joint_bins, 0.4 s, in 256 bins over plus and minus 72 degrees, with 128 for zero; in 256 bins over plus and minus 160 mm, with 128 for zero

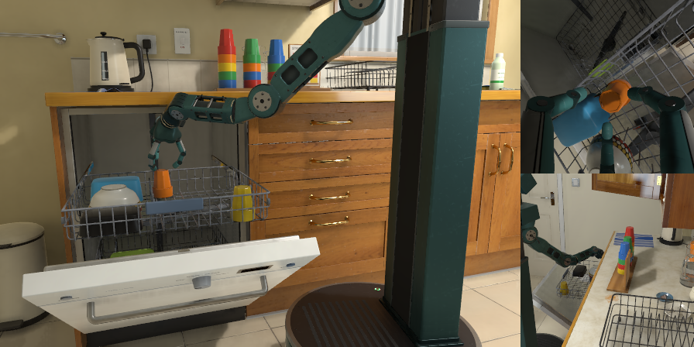R joints 24 40 55 -43 -44 -131, 630 -337 680, 21 -33 -92, -51 76 -39, 69, tips 0 -43 153, 37 22 152, -37 21 152. Torso joints 485. Base. Camera 440 983 890, -10 -98 -19, -99 11 -1

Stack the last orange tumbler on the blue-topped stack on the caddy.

128 130 112 117 138 143 100 128 134 128 123 125 128 133 125 128 128 128 128 128
